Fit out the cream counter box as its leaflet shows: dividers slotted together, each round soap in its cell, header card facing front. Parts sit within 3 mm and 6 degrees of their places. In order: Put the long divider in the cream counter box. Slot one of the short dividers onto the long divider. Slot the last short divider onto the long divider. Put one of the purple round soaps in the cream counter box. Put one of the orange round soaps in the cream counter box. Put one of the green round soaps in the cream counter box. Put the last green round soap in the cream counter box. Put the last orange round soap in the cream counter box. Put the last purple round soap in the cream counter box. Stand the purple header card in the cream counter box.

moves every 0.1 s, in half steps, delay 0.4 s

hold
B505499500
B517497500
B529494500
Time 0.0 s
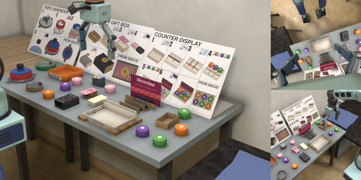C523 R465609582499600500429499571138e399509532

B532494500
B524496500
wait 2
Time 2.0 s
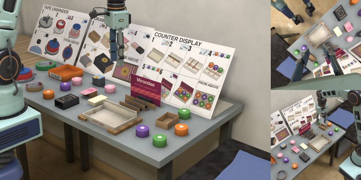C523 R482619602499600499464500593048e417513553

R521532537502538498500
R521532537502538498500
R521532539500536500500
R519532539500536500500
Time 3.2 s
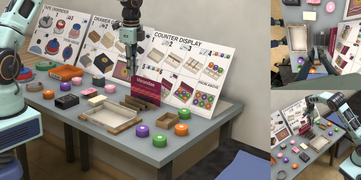C523 R496640626500600500546500589013e430532579

R506508510
R502502504500502500500
R500498500
hold
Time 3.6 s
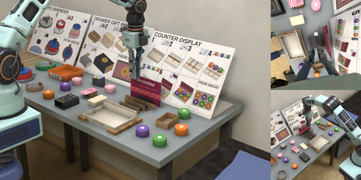C523 R499646633500600500565500576013e433540586

hold
hold
R506518506
R514538513
R519566517
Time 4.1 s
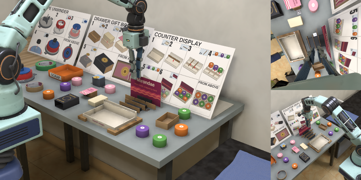C523 R500647634500600500567500574013e434542587

R519584519
R512594512500500500500
R506588506
R502566502
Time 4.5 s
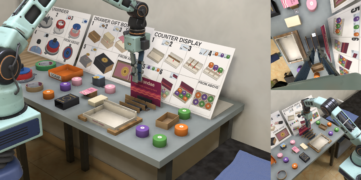C523 R502652635500600500567500574013e435545589

R502544502
R500524502
R500512502
hold
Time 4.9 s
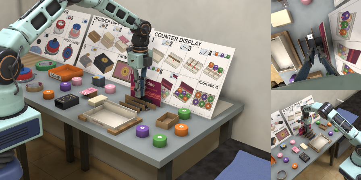C523 R504671637499600499567501574013e441557594

hold
R500500500500500500487
hold
hold
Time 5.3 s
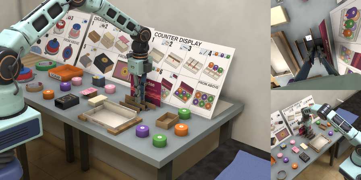C523 R504676638499600499567501574013e443560595

hold
hold
hold
hold
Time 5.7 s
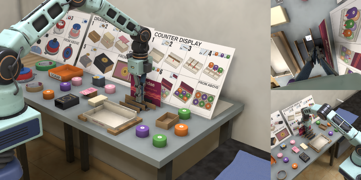C523 R504676638499600499567501574001e443560595

hold
R500478500
R498454498
R491436486
R477436471498500500500
R458456448
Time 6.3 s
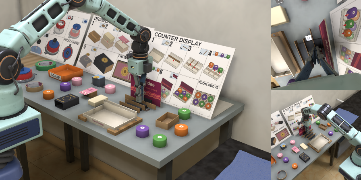C523 R504676638499600499567501574001e443560595

R441482426496500498500
R433498415
R431502415e453442470
R433508417496500500500e459452472
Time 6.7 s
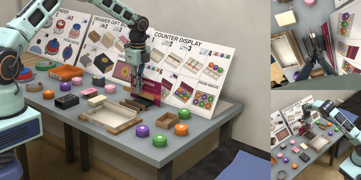C523 R501663634500600500567500574001e438551592

R439514424e467462473
R456526446496500500500e482484487
R473534469496500500500e496502502
R488524488e502506506
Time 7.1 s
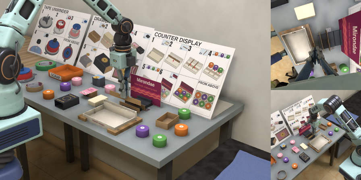C523 R486662616502600499567500574001e428536585

R498508496
hold
R500500500
R498500500
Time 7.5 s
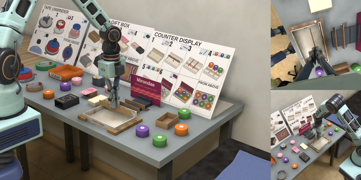C523 R478668606503600496567501574001e424531582

R490504496
R482506489
R476508487502500498500
R478508487
R486512491
